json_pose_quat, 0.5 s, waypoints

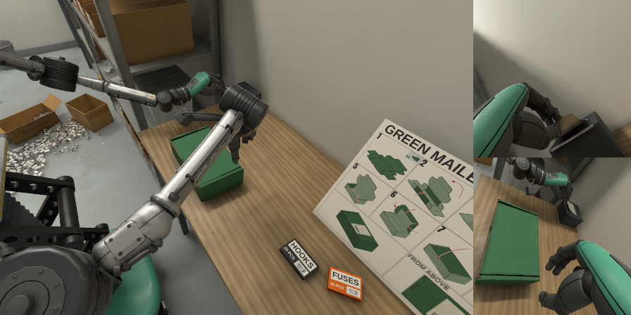R 557 -211 975, 2 -3 -100, 47 88 -2, 34, tips 15 23 125, 24 71 126, 6 71 125, -10 40 66, -21 39 60. L 721 163 917, 86 5 -50, -50 -1 -87, 0, tips 16 -39 123, 23 -51 125, 6 -50 125, -10 -41 57, -22 -41 52. Base. Camera 338 -581 1394, 36 60 -72, 86 -51 1
{"right": {"position": [0.557, -0.211, 0.975], "rotation": [0.011, 0.240, 0.971, -0.011], "gripper": 0.034, "thumb": [0.015, 0.023, 0.125], "index": [0.024, 0.071, 0.126], "middle": [0.006, 0.071, 0.125], "ring": [-0.010, 0.040, 0.066], "little": [-0.021, 0.039, 0.060]}, "left": {"position": [0.721, 0.163, 0.917], "rotation": [0.366, -0.625, 0.601, -0.340], "gripper": 0.000, "thumb": [0.016, -0.039, 0.123], "index": [0.023, -0.051, 0.125], "middle": [0.006, -0.050, 0.125], "ring": [-0.010, -0.041, 0.057], "little": [-0.022, -0.041, 0.052]}, "base": [0.000, 0.000, 0.000]}

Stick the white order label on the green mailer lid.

{"right": {"position": [0.557, -0.211, 0.974], "thumb": [0.014, 0.022, 0.124], "index": [0.024, 0.071, 0.125]}, "left": {"position": [0.691, 0.150, 0.982], "thumb": [0.016, -0.047, 0.120], "index": [0.022, -0.046, 0.123], "middle": [0.006, -0.047, 0.123], "ring": [-0.010, -0.042, 0.057], "little": [-0.021, -0.042, 0.051]}}
